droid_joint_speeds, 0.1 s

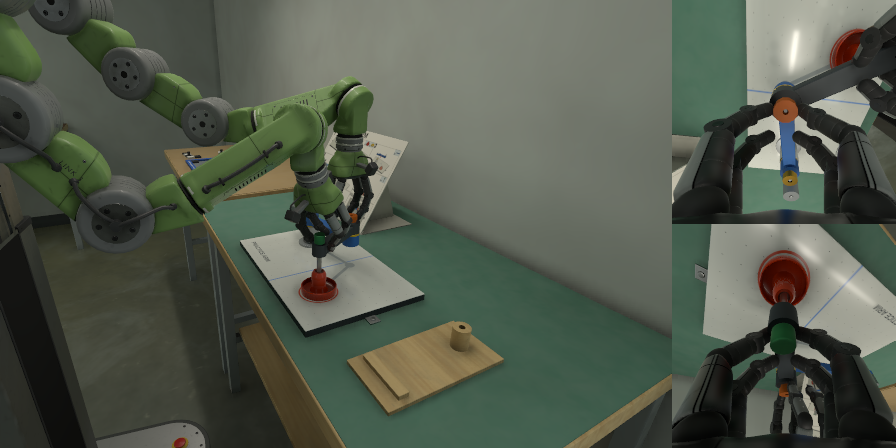R joints -6 -1 23 96 150 124 16, 531 -95 131, 28 25 -93, -66 75 0, 19, tips 19 -17 147, 18 18 147, -18 15 146, -18 -14 146. L joints -21 42 3 61 130 135 167, 607 -3 145, 0 0 -100, -96 -27 0, 24, tips 19 21 147, 18 -19 146, -18 -18 147, -18 18 147. Torso joints 829. Base. Camera 311 -795 461, 30 88 -38, 95 -31 2

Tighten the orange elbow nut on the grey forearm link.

[0.00, 0.00, 0.00, 0.00, 0.00, 0.00, 0.00, 0.97, 0.000, 0.000, 0.000, 0.000, 0.000, 0.000, 0.000, 0.000, 0.000, 0.000, 0.000, 0.000, 0.00, -0.01, 0.01, 0.01, 0.00, 0.01, 0.00, 0.96, 0.000, -0.096, -0.048, 0.000, 0.147, -0.071, 0.000, 0.144, -0.070, 0.000, -0.144, -0.070, 0.000, 0.000, 0.000, 0.00]
